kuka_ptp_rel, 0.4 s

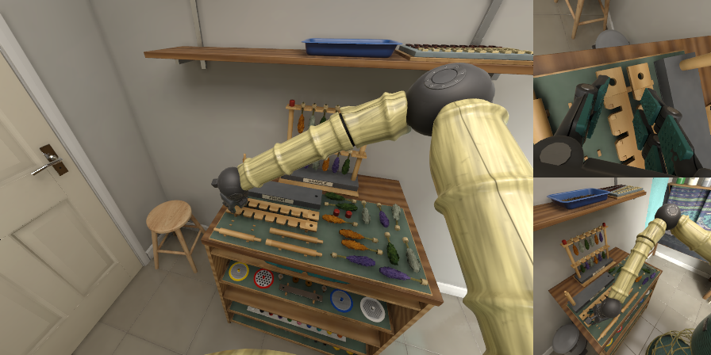R joints 116 1 60 107 70 51 58, 677 259 90, 50 21 -84, 77 -55 32, 42. Torso joints 644. Camera 135 19 646, 78 17 -60, 21 -98 0

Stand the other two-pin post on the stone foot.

PTP_REL {A1 -0.32, A2 0.82, A3 1.85, A4 -1.47, A5 17.52, A6 1.08, A7 -22.68}
